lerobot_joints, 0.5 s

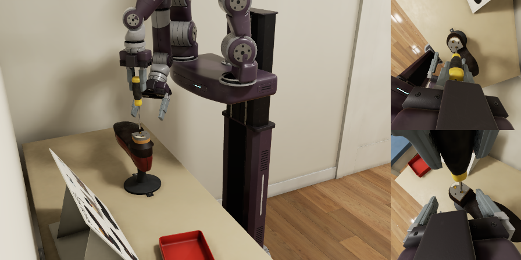R joints -40 11 47 124 0 -47 0, 341 46 278, 54 45 -71, 64 -77 0, 94. L joints -24 7 23 106 0 45 67, 374 52 386, 0 1 -100, 69 -73 0, 29. Torso joints 837. Base. Camera 897 1265 795, -48 -78 -40, -85 53 -1
{"right_j1.pos": -39.8, "right_j2.pos": 11.5, "right_j3.pos": 47.0, "right_j4.pos": 123.6, "right_j5.pos": -0.3, "right_j6.pos": -46.6, "right_j7.pos": 0.2, "right_grip.pos": 100, "left_j1.pos": -23.7, "left_j2.pos": 6.7, "left_j3.pos": 23.1, "left_j4.pos": 105.5, "left_j5.pos": -0.4, "left_j6.pos": 44.7, "left_j7.pos": 67.2, "left_grip.pos": 30, "t1.pos": 836.6, "forward.pos": 0.0, "left.pos": 0.0, "turn_left.pos": 0.0}

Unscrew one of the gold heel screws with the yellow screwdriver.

{"right_j1.pos": -39.8, "right_j2.pos": 11.4, "right_j3.pos": 47.0, "right_j4.pos": 123.7, "right_j5.pos": -0.3, "right_j6.pos": -46.6, "right_j7.pos": 0.2, "right_grip.pos": 100, "left_j1.pos": -23.6, "left_j2.pos": 6.7, "left_j3.pos": 22.8, "left_j4.pos": 104.8, "left_j5.pos": -0.2, "left_j6.pos": 45.6, "left_j7.pos": 116.1, "left_grip.pos": 0, "t1.pos": 836.5, "forward.pos": 0.1, "left.pos": 0.1, "turn_left.pos": 0.0}
